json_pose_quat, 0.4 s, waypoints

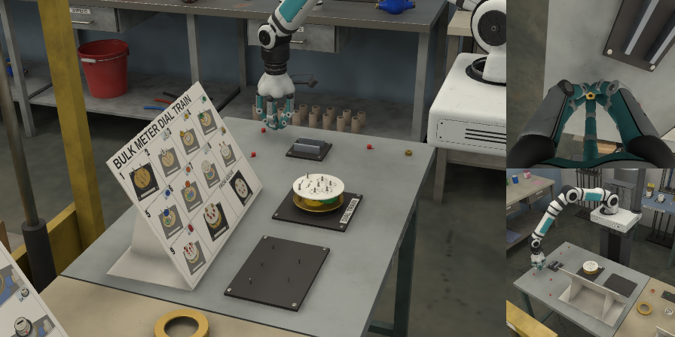R 647 -243 47, 0 0 -100, 56 83 0, 13, tips 0 -14 147, 13 -5 146, 9 12 147, -9 13 147, -14 -5 146. Base. Camera -23 1389 852, 37 -80 -47, -92 -40 -4
{"arm": {"position": [0.647, -0.243, 0.047], "rotation": [0.000, -0.294, -0.956, 0.001], "gripper": 0.013, "thumb": [0.000, -0.014, 0.147], "index": [0.013, -0.005, 0.146], "middle": [0.009, 0.012, 0.147], "ring": [-0.009, 0.013, 0.147], "little": [-0.014, -0.005, 0.146]}, "base": [0.000, 0.000, 0.000]}

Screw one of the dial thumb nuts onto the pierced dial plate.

{"arm": {"position": [0.603, -0.176, 0.086], "rotation": [0.001, -0.058, -0.998, -0.003], "gripper": 0.000, "thumb": [0.000, -0.008, 0.144], "index": [0.007, -0.002, 0.143], "middle": [0.003, 0.005, 0.142], "ring": [-0.005, 0.005, 0.142], "little": [-0.006, -0.002, 0.142]}}
